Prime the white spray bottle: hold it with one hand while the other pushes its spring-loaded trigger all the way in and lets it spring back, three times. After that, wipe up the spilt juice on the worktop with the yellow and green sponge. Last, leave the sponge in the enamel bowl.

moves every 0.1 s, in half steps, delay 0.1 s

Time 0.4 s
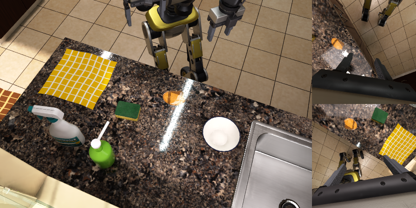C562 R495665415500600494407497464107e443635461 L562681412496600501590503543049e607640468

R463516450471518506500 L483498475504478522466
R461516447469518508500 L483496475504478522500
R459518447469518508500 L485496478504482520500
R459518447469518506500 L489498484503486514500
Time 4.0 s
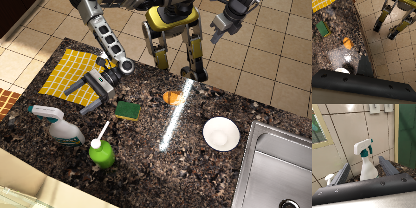C562 R435686344425500433433500575085e441654434 L557680406475597502577518561000e607645464

R456502462
R453502459
R453500459
R460500465
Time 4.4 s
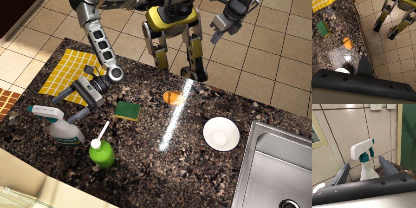C562 R426687336425500434434500575085e441656433 L557680406475597502577518561000e607645464

R470500473
R482500483
R493500493e494510499
Re494508501
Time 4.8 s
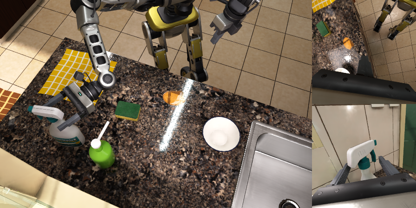C562 R420687330425500434434500575085e442658430 L557680406475597502577518561000e607645464

hold
R502500500500500500460
R500500500500500500460 L500500500
R500500500500500500460
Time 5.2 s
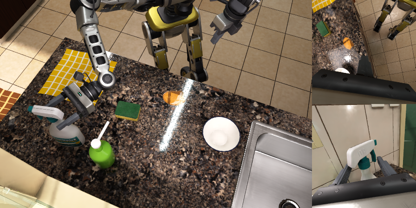C562 R420687331425500433433500575061e441659431 L557680406475597502577518561000e607645464

R500500500500500500460
R500500500500500500464
hold
hold
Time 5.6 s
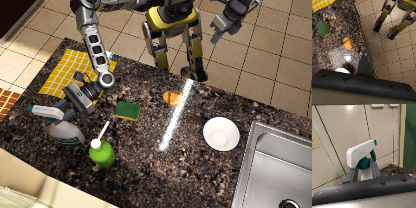C562 R420687331425500434434500575032e441659431 L557680406475597502577518561000e607645464

hold
R500482500
R500462500
R502436502
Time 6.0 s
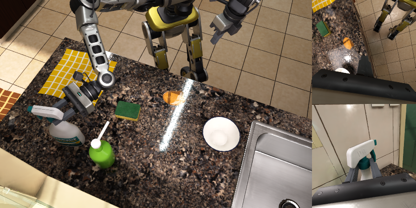C562 R420686330425502434434499575032e441659431 L557680405475597502577518561000e607645464

R503424504
R500438502
R500456500496500503500
R502476500
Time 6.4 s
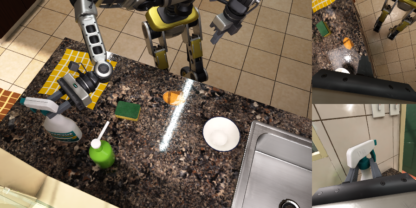C562 R420674331425501433433499575032e442654434 L557680405475597502577518561000e607645464

hold
R500494502498500500500
R500496502
R502494502498498500500
